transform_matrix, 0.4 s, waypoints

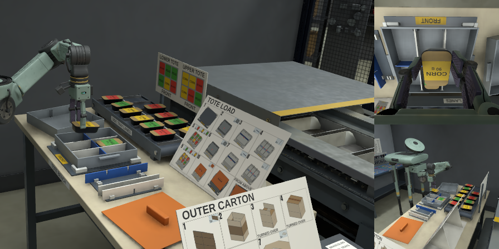R 483 -179 961, 2 1 -100, -1 100 1, 58. Base. Camera -78 -1677 1549, 54 77 -34, 84 -54 9
matrix: -1.000 -0.013 0.016 0.483 -0.013 1.000 0.007 -0.179 -0.016 0.006 -1.000 0.961; gripper: 0.058
base: 0.000 0.000 0.000

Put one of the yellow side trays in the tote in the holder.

matrix: -1.000 -0.013 -0.004 0.459 -0.013 1.000 -0.003 -0.196 0.004 -0.003 -1.000 0.936; gripper: 0.054
